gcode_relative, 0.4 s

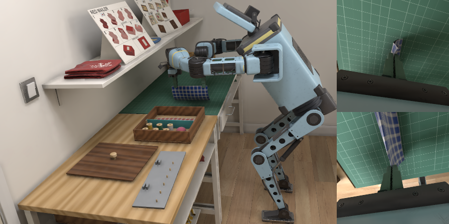R 440 60 105, 0 1 -100, 0 -100 -1, 2. L 620 61 106, 1 -1 -100, -1 -100 1, 2. Base. Camera -19 1999 749, 32 -87 -37, -95 -30 -11

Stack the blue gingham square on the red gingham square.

T1 G91 G1 X0.0 Y0.0 Z0.0 A0.0 B0.0 C0.0 S0.0
T2 G91 G1 X0.0 Y0.0 Z0.0 A0.0 B0.0 C0.0 S0.0
M100 (base) -0.1 70.4 0.1
